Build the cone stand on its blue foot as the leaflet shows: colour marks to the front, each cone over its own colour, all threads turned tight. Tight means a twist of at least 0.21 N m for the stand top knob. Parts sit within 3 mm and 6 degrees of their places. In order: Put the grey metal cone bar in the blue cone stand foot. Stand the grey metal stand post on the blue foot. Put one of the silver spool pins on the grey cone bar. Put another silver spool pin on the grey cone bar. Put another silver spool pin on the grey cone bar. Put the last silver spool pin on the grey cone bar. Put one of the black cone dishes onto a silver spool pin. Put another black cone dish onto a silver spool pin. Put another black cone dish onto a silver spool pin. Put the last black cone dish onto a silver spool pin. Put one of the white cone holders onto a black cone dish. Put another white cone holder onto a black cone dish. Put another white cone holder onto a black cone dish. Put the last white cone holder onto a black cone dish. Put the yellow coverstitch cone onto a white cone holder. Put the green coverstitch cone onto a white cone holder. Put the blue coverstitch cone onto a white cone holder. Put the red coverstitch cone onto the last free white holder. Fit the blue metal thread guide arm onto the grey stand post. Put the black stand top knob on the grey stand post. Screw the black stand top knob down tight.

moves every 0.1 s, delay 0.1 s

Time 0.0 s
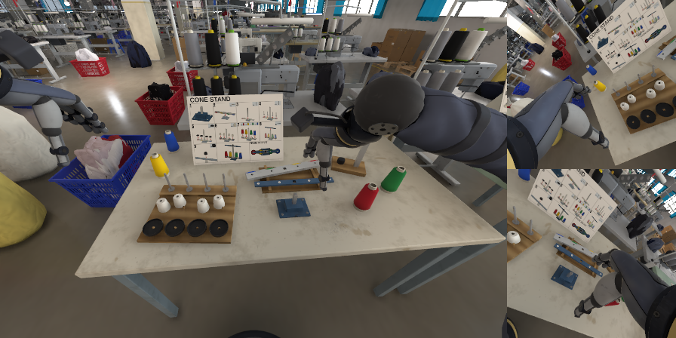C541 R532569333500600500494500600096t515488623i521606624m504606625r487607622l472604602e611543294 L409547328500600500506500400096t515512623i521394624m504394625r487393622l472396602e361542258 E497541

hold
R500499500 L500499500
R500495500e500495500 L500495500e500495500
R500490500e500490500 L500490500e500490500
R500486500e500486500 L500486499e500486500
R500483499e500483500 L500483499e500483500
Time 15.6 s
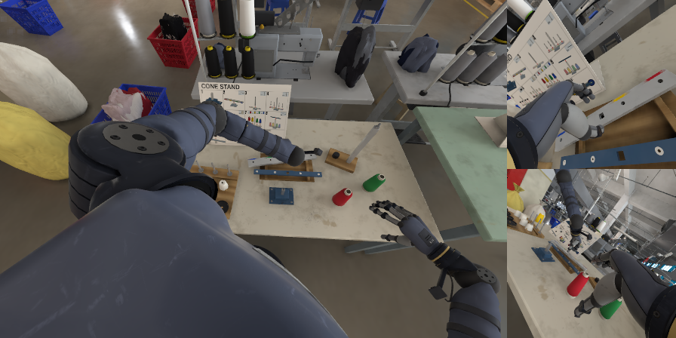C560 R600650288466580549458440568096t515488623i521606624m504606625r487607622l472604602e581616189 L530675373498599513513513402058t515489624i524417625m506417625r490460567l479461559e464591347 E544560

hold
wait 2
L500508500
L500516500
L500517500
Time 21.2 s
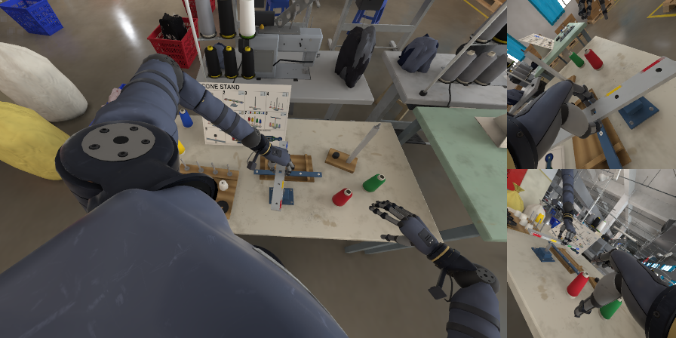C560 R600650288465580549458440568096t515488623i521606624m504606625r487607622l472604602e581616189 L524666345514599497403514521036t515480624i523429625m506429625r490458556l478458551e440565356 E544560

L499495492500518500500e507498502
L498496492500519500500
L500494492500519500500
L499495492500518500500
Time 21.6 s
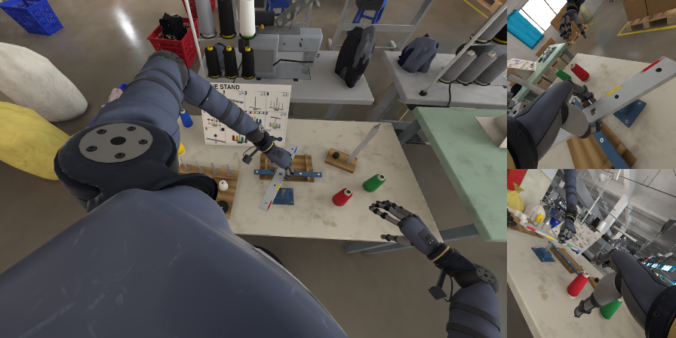C560 R600650288466580549458440568096t515488623i521606624m504606625r487607622l472604602e581616189 L523665342513599493414514548036t515480624i523429625m506429625r490458556l478458551e443564357 E544560

L500495492500519500500
L500495492500519500500
L500495491500519500500
L500496491500518501500
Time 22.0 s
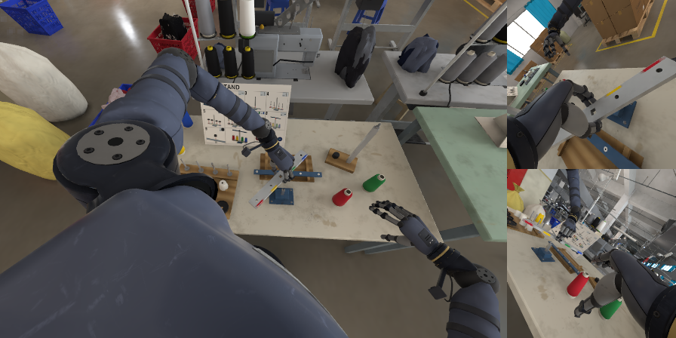C560 R600650288466580549458440568096t515488623i521606624m504606625r487607622l472604602e581616189 L523663338510599490431514571036t515480624i523429625m506429625r490458556l478458551e448563358 E544560

L501496491500518501500
L502496491500519500500
L502496490500519500500
L503496490500519500500
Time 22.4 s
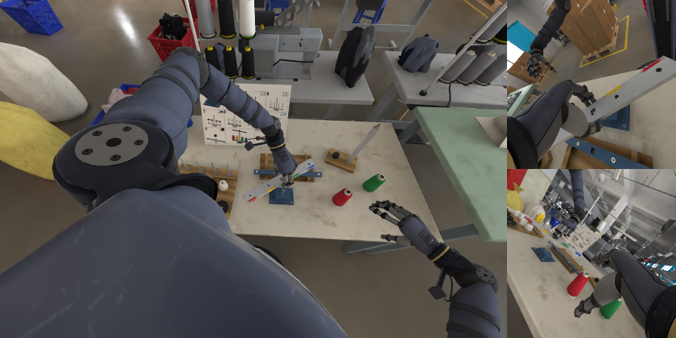C560 R600650288466580549458440568096t515488623i521606624m504606625r487607622l472604602e581616189 L523662334507599488454514588036t515480624i523429625m506429625r490458556l478458551e456562358 E544560

L503497490500518500500
L504499490500518500500
L505502490500519501500
L505504492500518501500
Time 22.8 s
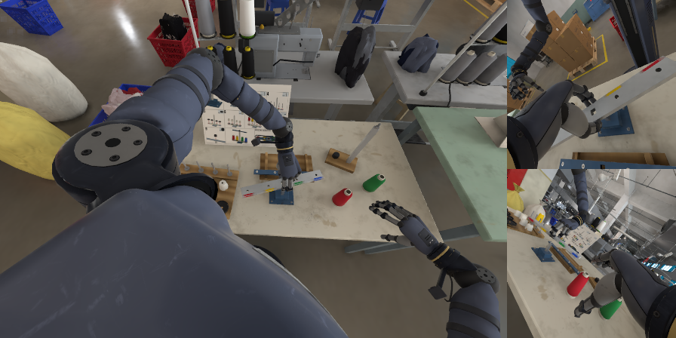C560 R600650288466580549458440568096t515488623i521606624m504606625r487607622l472604602e581616189 L525662329503599486480514597036t515480624i523429625m506429625r490458556l478458551e465563358 E544560

L504506494500516500500
L502506497500512500500
L501506498500509500500
L500505499500506500500
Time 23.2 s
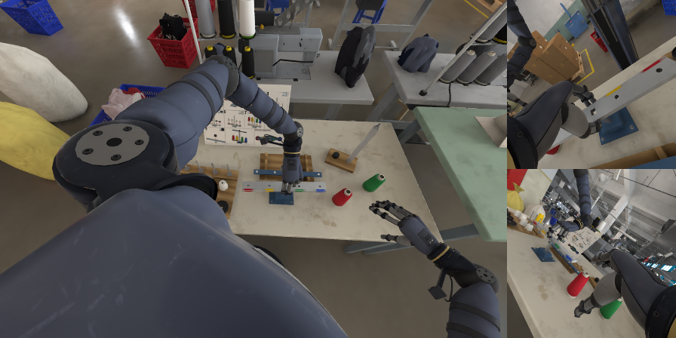C560 R600650288465580549458440568096t515488623i521606624m504606625r487607622l472604602e581616189 L526665328500599486502514599036t515480624i523429625m506429625r490458556l478458551e474566356 E544560

L500504500
L500503500
hold
hold
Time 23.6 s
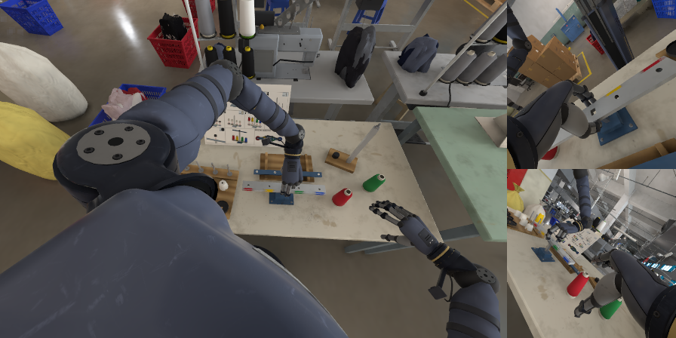C560 R600650288465580549458440568096t515488623i521606624m504606625r487607622l472604602e581616189 L526667327499599486506514599036t515480624i523429625m506429625r490458556l478458551e477568355 E544560

hold
hold
hold
L501502500501500499500
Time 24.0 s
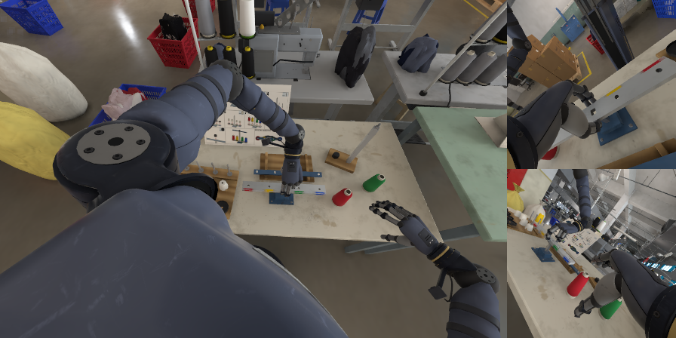C560 R600650288465580549458440568096t515488623i521606624m504606625r487607622l472604602e581616189 L526667327499599486505514599036t515480624i523429625m506429625r490458556l478458551e477568355 E544560

L501506500
L500507500501500499500
L500507500
L500508500
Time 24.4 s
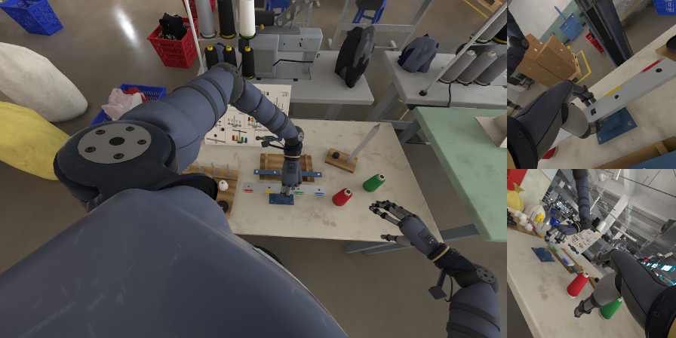C560 R600650288465580549458440568096t515488623i521606624m504606625r487607622l472604602e581616189 L526670327500599487506513599036t515480624i523429625m506429625r490458556l478458551e477569354 E544560

L500511500t502483497i500508499m499509497r500499499
L500515500
L500518500
L500515500
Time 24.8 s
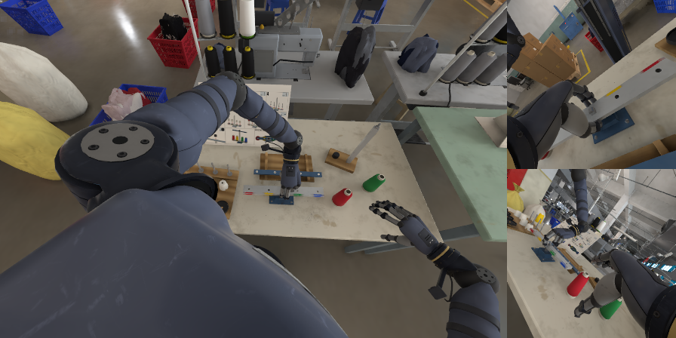C560 R600650288466580549458440568096t515488623i521606624m504606625r487607622l472604602e581616189 L526677327500599487506513599036t515480624i524429625m506429625r490457556l478458551e479575351 E544560

L500511500
L500507500
L499504500
hold
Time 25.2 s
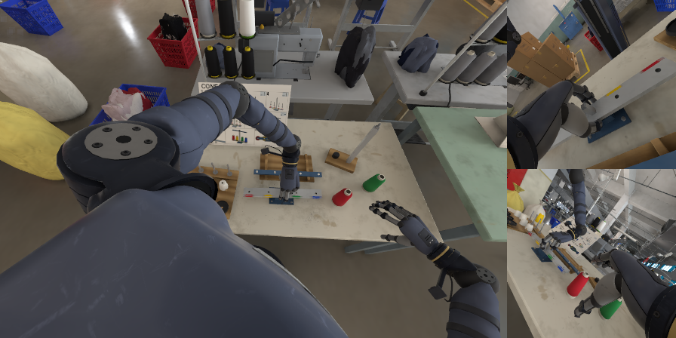C560 R600650288466580549458440568096t515488623i521606624m504606625r487607622l472604602e581616189 L527681327501599487506513599036t516480624i524429625m506429625r490457556l478458551e480578350 E544560

hold
L500502500t501491498i500504499m500504498
Lt501500500i500500501m500501500
L499501500t500502500i500498500m500499500
Lt500503500i500497500m500497500
Lt500504500i500496499m500496500
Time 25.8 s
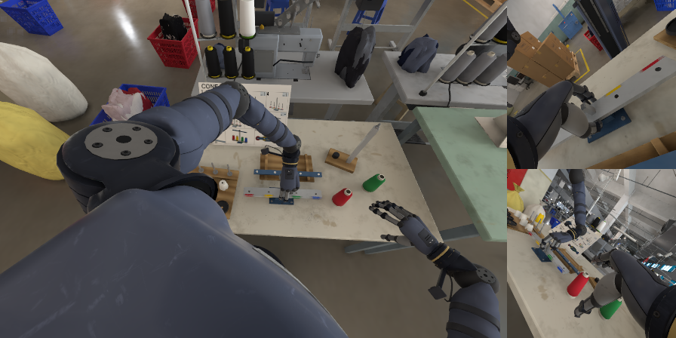C560 R600650288466580549458440568096t515488623i521606624m504606625r487607622l472604602e581616189 L527681328501599488506512599038t516481624i524428626m506428625r490457556l478458551e481578350 E544560

Lt500507500i500492500m500491500r500501502l500501501
Lt500509500i500491500m500490500r500502506l501503503
Lt500506500m500493500r500501504l500501504
Lt500502500i499496500r500502504l500501503
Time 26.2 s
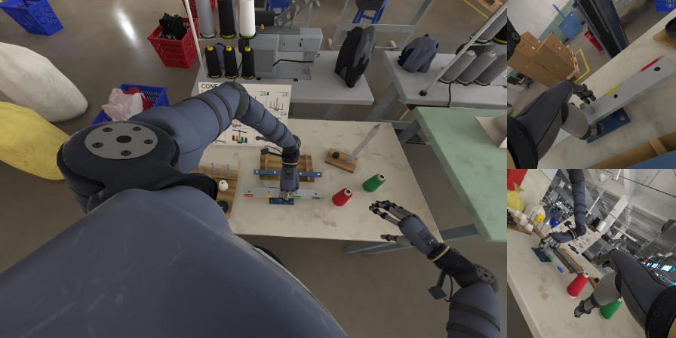C560 R600650288465580549458440568096t515488623i521606624m504606625r487607622l472604602e581616189 L526681328501599487506512599056t516489624i524419626m506418625r490459559l478460552e480578350 E544560

Li499499500r500501505l500501505
hold
Lr500499503l501501504
L500495500r500500502
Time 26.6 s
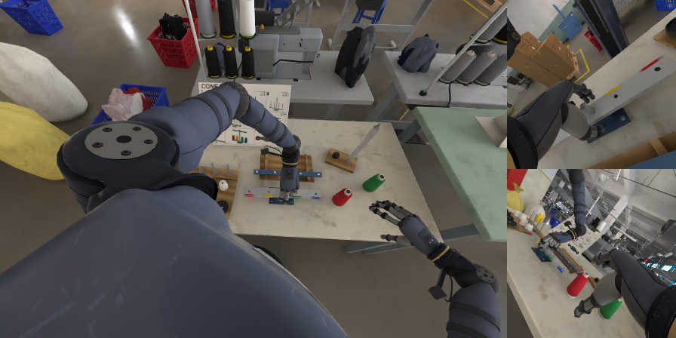C560 R600650288465580549458440568096t515488623i521606624m504606625r487607622l472604602e581616189 L526681327501599487506513599058t515490624i524417626m506417625r490460564l478461557e480578350 E544560

L500487500
L500478500r500500501e497480509
L500470500e495475511
L501468501
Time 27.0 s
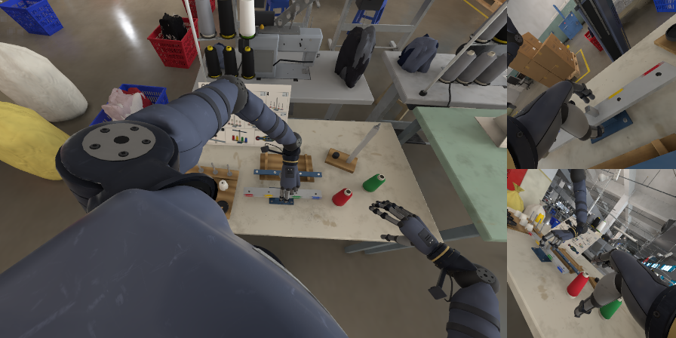C560 R600650288465580549458440568096t515488623i521606624m504606625r487607622l472604602e581616189 L526676327501599488506512599058t515490624i523417626m506417625r490460566l479461559e479574352 E544560

L501472501
L501479501
L499487500
L498495499
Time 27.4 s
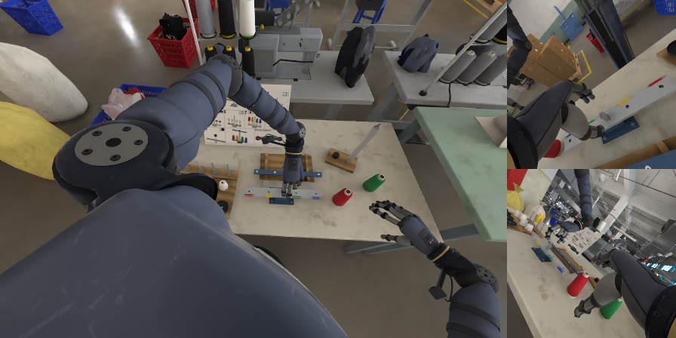C560 R600650288465580549458440568096t515488623i521606624m504606625r487607622l472604602e581616189 L527664328501599488506512599058t515490624i523417626m506417625r490460566l479461559e476565356 E544560

L499501499
hold
hold
L500501500
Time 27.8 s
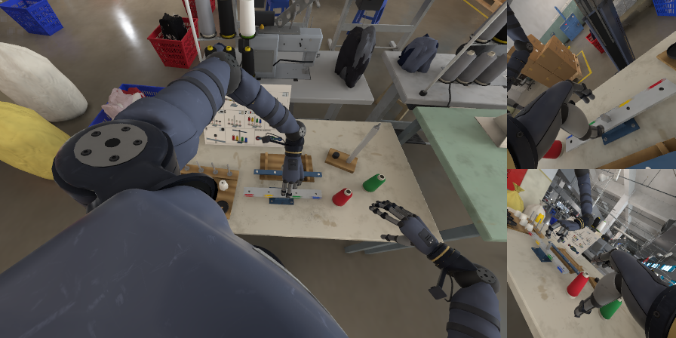C560 R600650288465580549458440568096t515488623i521606624m504606625r487607622l472604602e581616189 L527663327501599487506512599058t515490624i523417626m506417625r490460566l479461559e476564356 E544560

hold
hold
L501499500
L507498500500499498500
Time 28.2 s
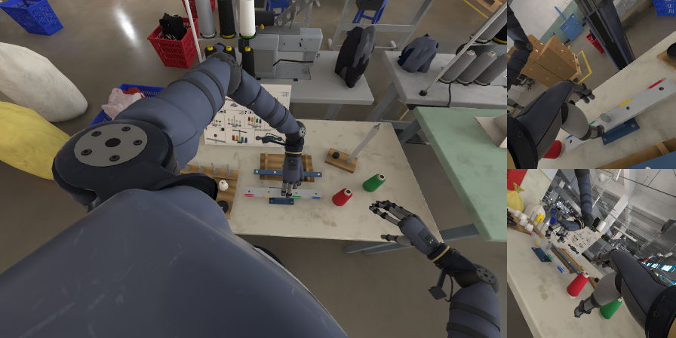C560 R600650288466580549458440568096t515488623i521606624m504606625r487607622l472604602e581616189 L527663327501599487506513599058t515490624i523417626m506417625r490460566l479461559e476564356 E544560

L519497500501496495500
L533495499501493492500
L546490499501491488500
L558484500501488484500
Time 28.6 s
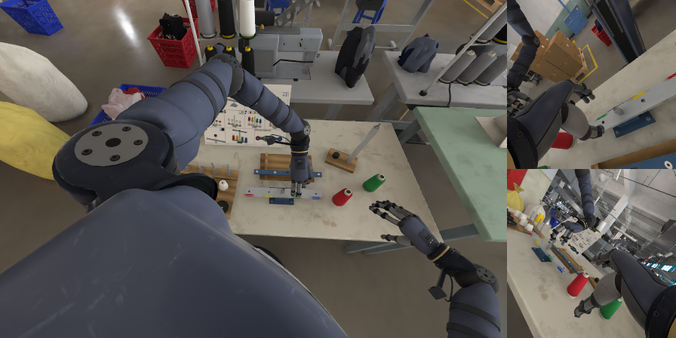C560 R600650288466580549458440568096t515488623i521606624m504606625r487607622l472604602e581616189 L538661327511599489499511599058t516490624i523417626m506417625r490460566l479461559e477565355 E544560

L568478502501484482500e511500497
L577470504501481480500e514500496
L584461508500478477500e514502495
L587451513498474476500e514503494
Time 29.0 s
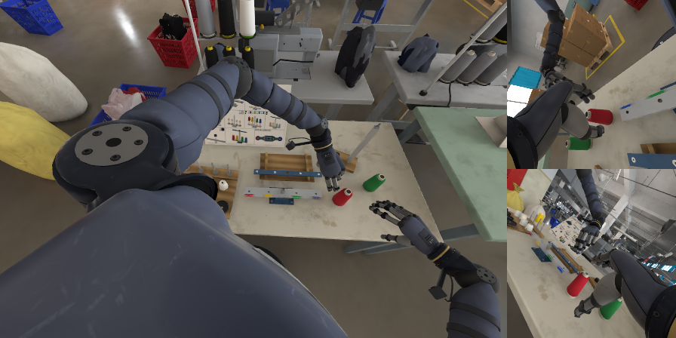C560 R600650288466580549458440568096t515488623i521606624m504606625r487607622l472604602e581616189 L575647330544590498474515595058t516490624i523417626m506417625r490460566l479461559e484565353 E544560

L586442519497471476500e515505493
L581434526495469476500e515504493
L573429533492466477500e516505492
L562428540490464478500e516505491
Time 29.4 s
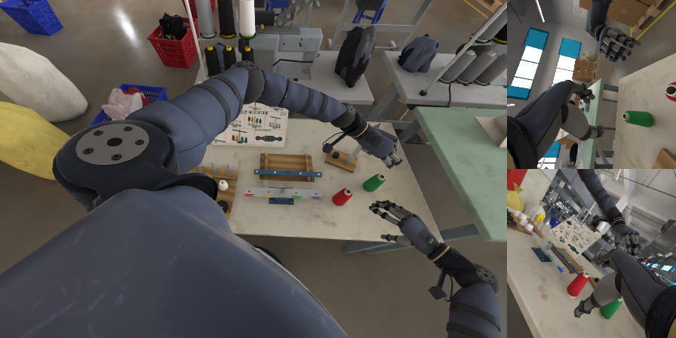C560 R600650288465580549458440568096t515488623i521606624m504606625r487607622l472604602e581616189 L608623339566574515446532577058t516490624i523417626m506417625r490460566l479461559e490566351 E544560

L549431545487463481500
L535438549484462484500
L522447550480462487500
L510460549478463491500e516507488
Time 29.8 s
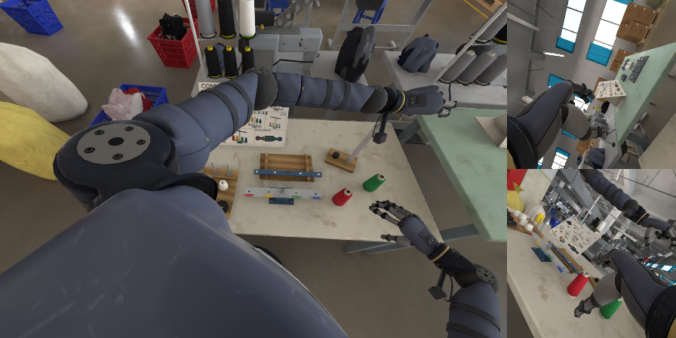C560 R600650288466580549458440568096t515488623i521606624m504606625r487607622l472604602e581616189 L628594360568563539427561530058t516490624i523417626m506417625r490460566l479461559e498567347 E544560

L501474544476465494500e516508487
L493489537474468497500e515509486
L487500529472471501500e514507487
L484509519471474503500e514504488
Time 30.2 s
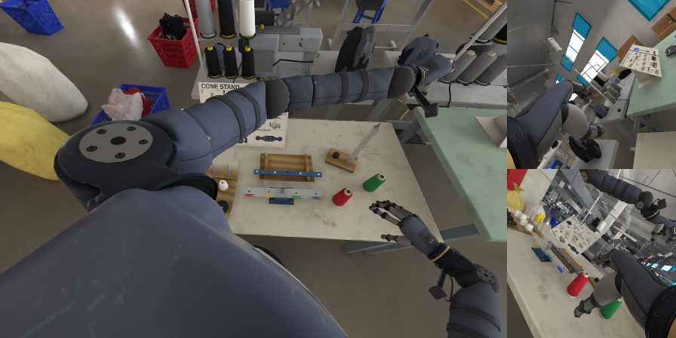C560 R600650288466580549458440568096t515488623i521606624m504606625r487607622l472604602e581616189 L626585378551575542431565467058t516490624i523417626m506417625r490460566l479461559e504570341 E544560

L483513509472478504500e512503489
L483515501473482506500e511502490
L484517495474485507500e510500491
L486516490477488506500e509501492
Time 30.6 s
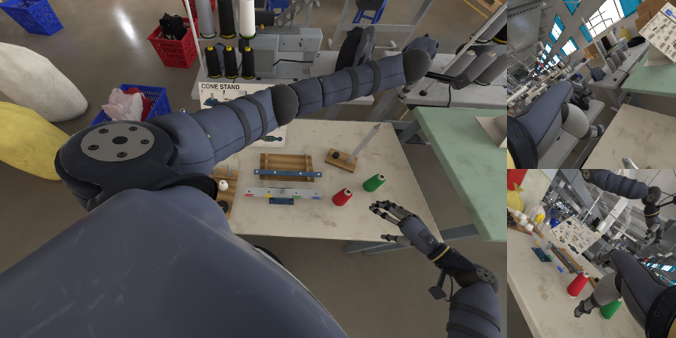C560 R600650288465580549458440568096t515488623i521606624m504606625r487607622l472604602e581616189 L619592380534592519444536426058t516490624i523417626m506417625r490460566l479461559e510571337 E544560

L488514487480491506500
L490512487483494506500
L492508488486496504500
L494505491490497503500
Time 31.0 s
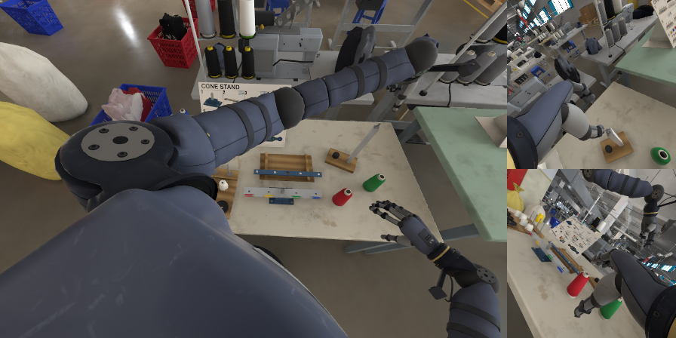C560 R600650288465580549458440568096t515488623i521606624m504606625r487607622l472604602e581616189 L613598374525597495452508412058t516490624i523417626m506417625r490460566l479461559e513571334 E544560

L497503495494498502500
L499501498
hold
hold
L499508500t499497500i500502500m500503500
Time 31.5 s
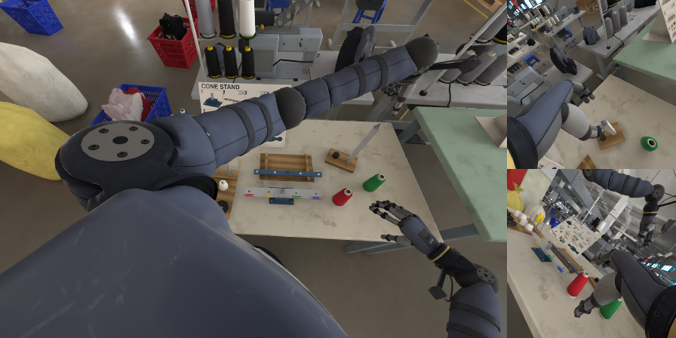C560 R600650288465580549458440568096t515488623i521606624m504606625r487607622l472604602e581616189 L612600372523597488454500411058t516490624i523417626m506417625r490460566l479461559e513571333 E544560

L499517500t499495500i500510500m500505500
L500524500
L500527500t500495500i500505500m500505500
L500523500t500496500i500502500m500505500
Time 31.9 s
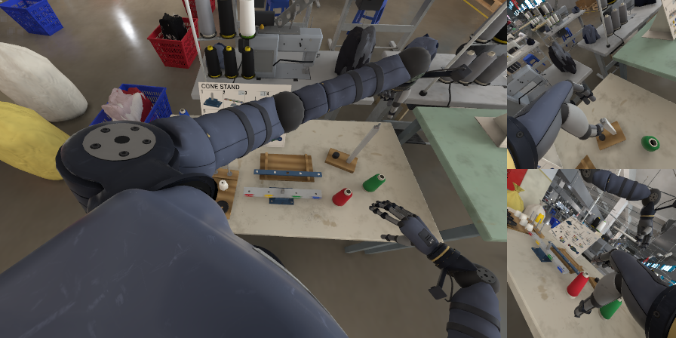C560 R600650288466580549458440568096t515488623i521606624m504606625r487607622l472604602e581616189 L612606372523597488454500411049t515486624i523424626m506421625r490460566l479461559e513574333 E544560

L500516499t500496500
L500510500t500496500m500503500
L499506500t500496499i500503499m500502499
Lt500498500i500501500m500501500
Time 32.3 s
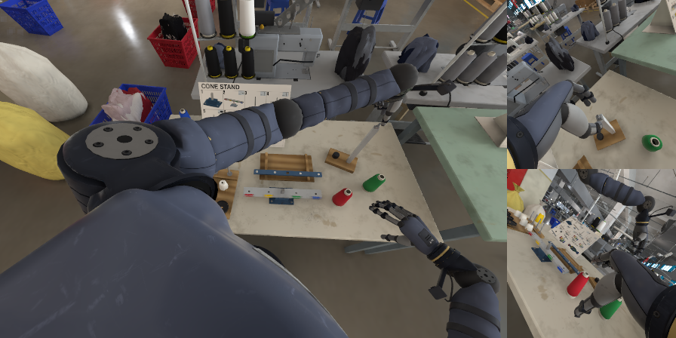C560 R600650288465580549458440568096t515488623i521606624m504606625r487607622l472604602e581616189 L612614372523597488454500411041t515481624i523426626m506426625r490460566l479461559e512577331 E544560

L500501500
hold
hold
hold
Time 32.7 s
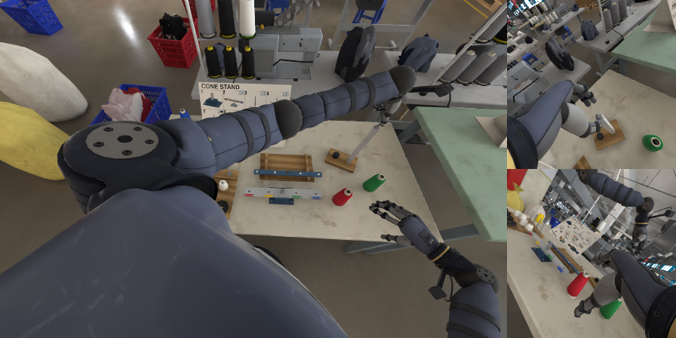C560 R600650288465580549458440568096t515488623i521606624m504606625r487607622l472604602e581616189 L612615372523597488454500411038t515480624i523427626m506427625r490460566l479461559e512577331 E544560

L499509499
L498520499500501500500
L499527499
L500527500
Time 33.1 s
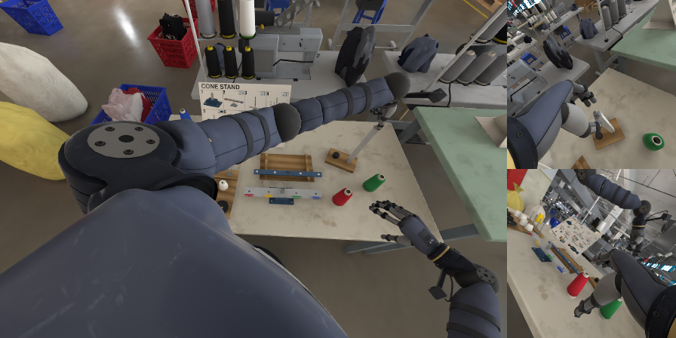C560 R600650288466580549458440568096t515488623i521606624m504606625r487607622l472604602e581616189 L612620371523597488454500411038t515479624i523427626m506427625r490460566l479461559e512579330 E544560

L500524500
L500518500500500500500
L500512500
L499507500
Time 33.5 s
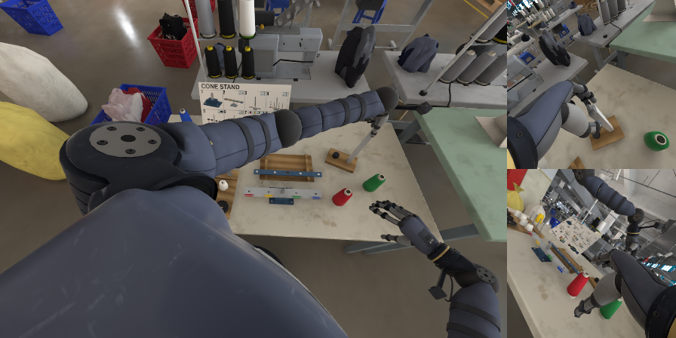C560 R600650288465580549458440568096t515488623i521606624m504606625r487607622l472604602e581616189 L612630371523597488453500412038t515479624i523427626m506427625r490460566l479461559e513581328 E544560

L499503500
hold
hold
Lt500496500i500505500m500504500
Lt500495500i500506500m500505500
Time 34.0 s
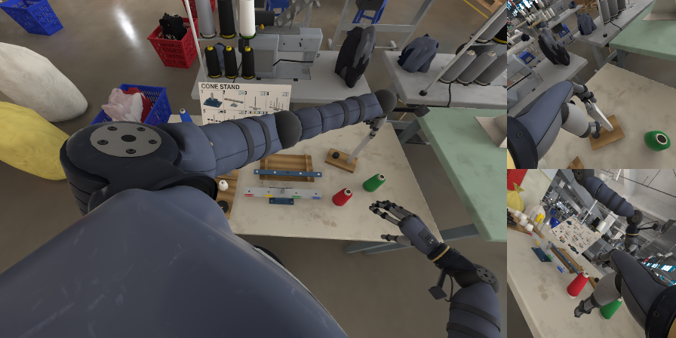C560 R600650288465580549458440568096t515488623i521606624m504606625r487607622l472604602e581616189 L612631371523597488453500411038t515479624i523427626m506427625r490460566l479461559e513582327 E544560

Li500506500m500505500
Lt500496500i500506500m500505500
Lt500496500i500506500m500505500
Lt500496500i500506500m500505500
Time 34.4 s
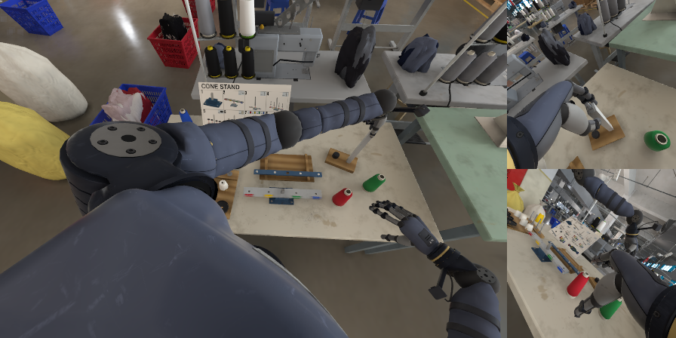C560 R600650288465580549458440568096t515488623i521606624m504606625r487607622l472604602e581616189 L612631371523597488454500411025t515474624i524435626m506433625r490460566l479461559e513582328 E544560

Lt500495500i500506500m500505500
Lt500495500i500506500m500505500
Lt500500499i500502500m500505500
Lt500501500i500501499m500505500
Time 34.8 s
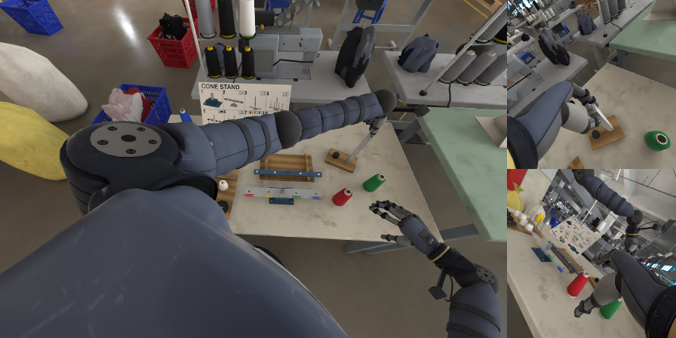C560 R600650288465580549458440568096t515488623i521606624m504606625r487607622l472604602e581616189 L612631371523597488454500411017t515471625i524440627m506439626r490460566l479461559e513582328 E544560

Lt500494498i499505498m500501499
Lt501488497i499506498m500501498r500500498l500499499
Lt501483496i499508498m500503498r500500497l501500497
Lt502485497
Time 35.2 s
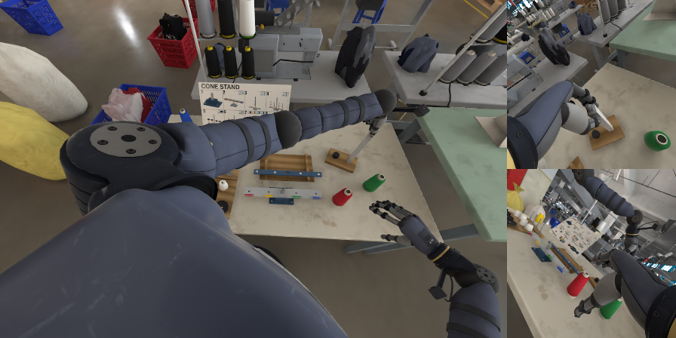C560 R600650288465580549458440568096t515488623i521606624m504606625r487607622l472604602e581616189 L612631371523597488454500411015t515471624i524441626m506440625r490460565l479461559e513582328 E544560

L500498500t502487497m500505498r500500497l501499497
L500491500i498509497m500506497r500500497l501499497
L500481500
L499474499500501500500r500500497l500500498
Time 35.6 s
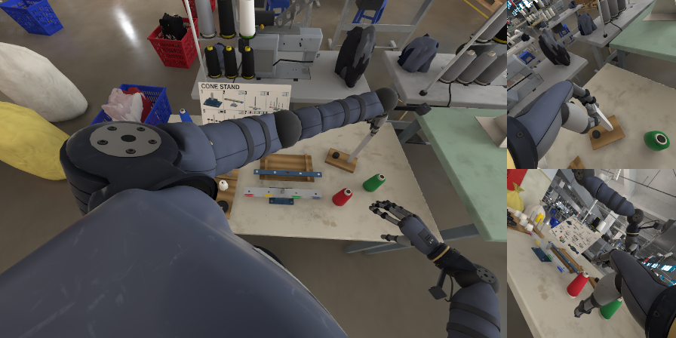C560 R600650288465580549458440568096t515488623i521606624m504606625r487607622l472604602e581616189 L611629371523597488454500411015t515470625i524441626m506440625r490460561l479460555e512582328 E544560

L496470497500503500500
L485469493500506500500r500499497l500500498
L473471488500510500500
L463477482499514500500
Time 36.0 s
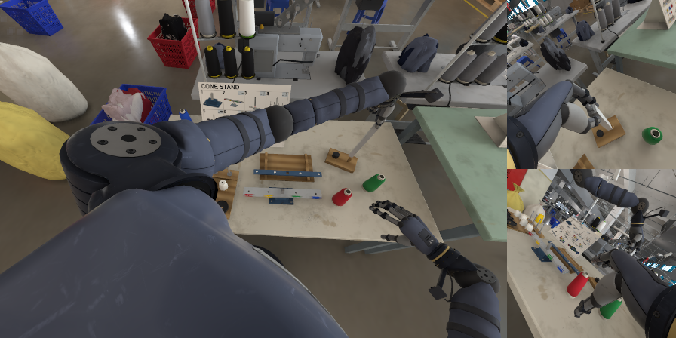C560 R600650288465580549458440568096t515488623i521606624m504606625r487607622l472604602e581616189 L607616369522597487448500415015t515470625i524441626m506440625r490459558l479460553e508582332 E544560

L457480479499516500500r500499498l500499499
L455484478500518500500e454513518
L455487477500519501500
L456490477499519501500t503487496r499499499l500499499
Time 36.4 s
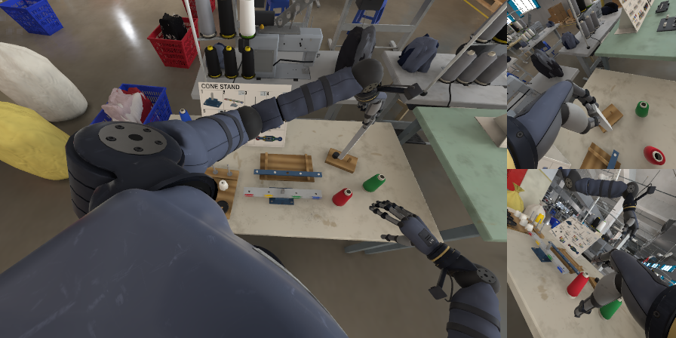C560 R600650288465580549458440568096t515488623i521606624m504606625r487607622l472604602e581616189 L589608360519597483429501430015t515470625i524441626m506440625r490458556l479459551e490589340 E544560

L457491478499519500500
L457493478499519500500
L457494478499519501500
L456495478499519501500
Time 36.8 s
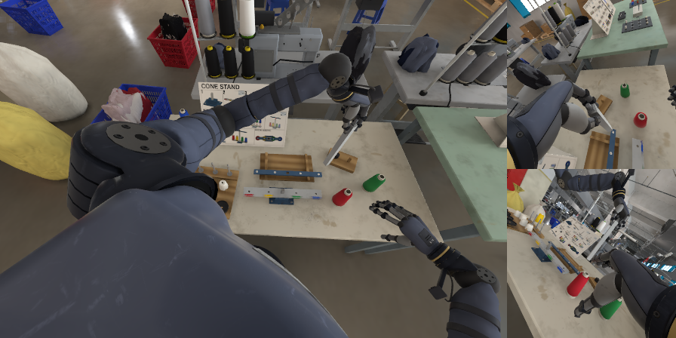C560 R600650288465580549458440568096t515488623i521606624m504606625r487607622l472604602e581616189 L570605350513597478412501452015t515470624i524441626m506440625r490458556l478458551e471592344 E544560

L455496477499519500500
L454499476499519500500
L454501476499518501500
L453503476499517501500
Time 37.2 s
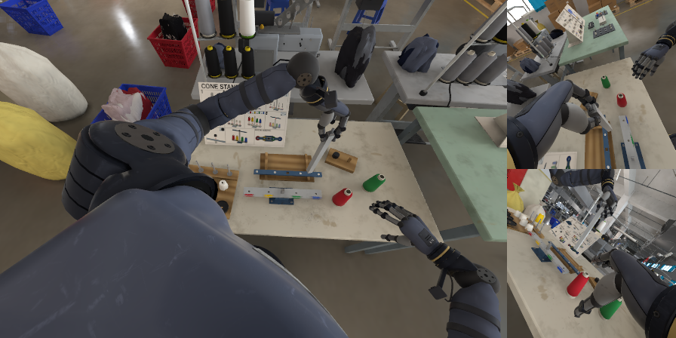C560 R600650288465580549458440568096t515488623i521606624m504606625r487607622l472604602e581616189 L550604340506597476402501479015t515470624i524441626m506440625r490458556l478458551e453592345 E544560

L454507477499516500500t502487497m499504499r500499500
L460512479499513500500
L467515483499510501500
L479516489499507501500
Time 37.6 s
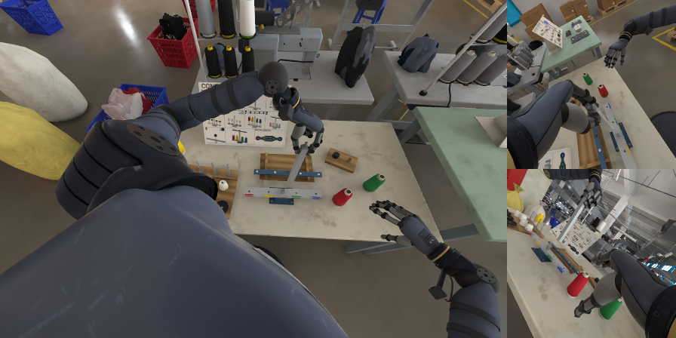C560 R600650288465580549458440568096t515488623i521606624m504606625r487607622l472604602e581616189 L531608330500597475400500500015t515470625i524441626m506440626r490457556l478458551e434590343 E544560

L490516495499504500500
L497512498499502500500
L500507500
L500503500
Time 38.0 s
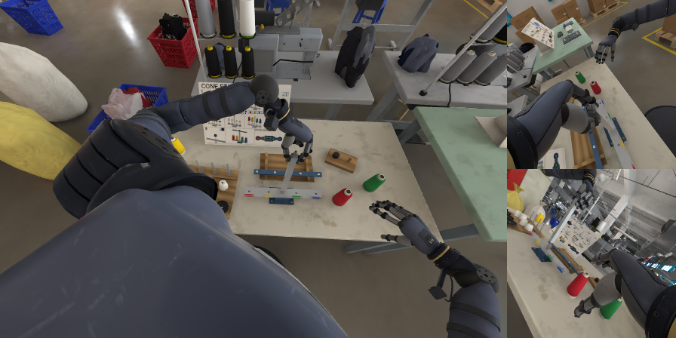C560 R600650288465580549458440568096t515488623i521606624m504606625r487607622l472604602e581616189 L526614328499597474400500506015t515470625i524441626m506440626r490457556l478458551e427590340 E544560

hold
hold
hold
L500499500
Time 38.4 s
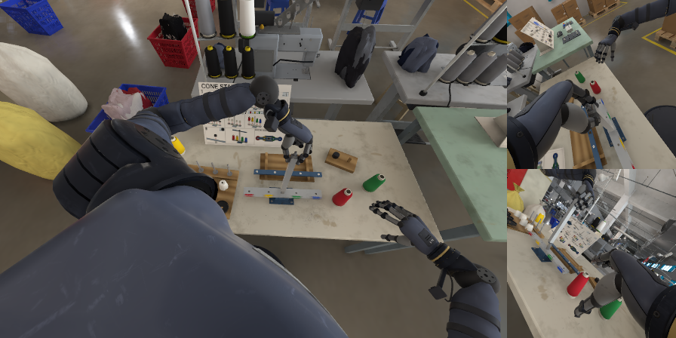C560 R600650288466580549458440568096t515488623i521606624m504606625r487607622l472604602e581616189 L526615328498597474400500506015t515470625i524441626m506440626r490457556l478458551e427590340 E544560

hold
hold
L500500500500499500500
L501501500501498500500
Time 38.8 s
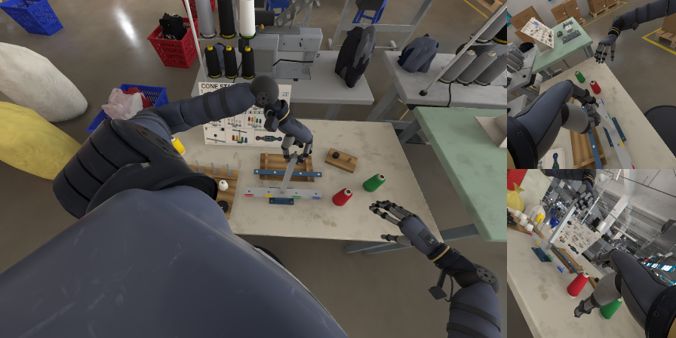C560 R600650288465580549458440568096t515488623i521606624m504606625r487607622l472604602e581616189 L526615328498597474400500505015t515470625i524441626m506440626r490457556l478458551e427590340 E544560

L501501500501498499500
L501501500501498499500
hold
L501500500500499500500
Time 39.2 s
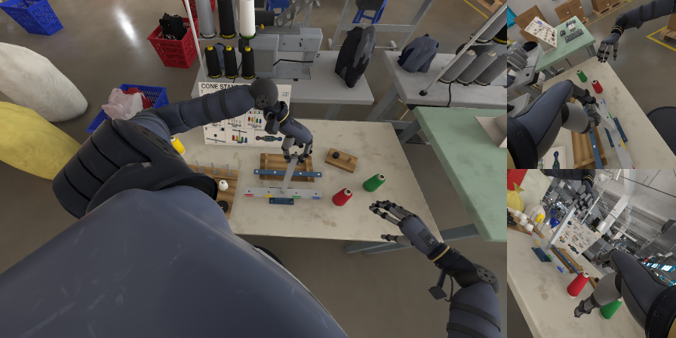C560 R600650288465580549458440568096t515488623i521606624m504606625r487607622l472604602e581616189 L527615328500597475400501502015t515470625i524441626m506440626r490457556l478458551e426590339 E544560

hold
hold
hold
hold
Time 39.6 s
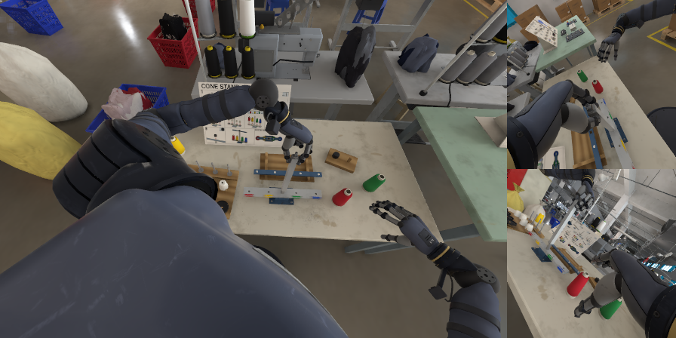C560 R600650288465580549458440568096t515488623i521606624m504606625r487607622l472604602e581616189 L527616328500597475400501502015t515470625i524441626m506440626r490457556l478458551e426590339 E544560

L500500501
L500502501
L500505500
L500507500
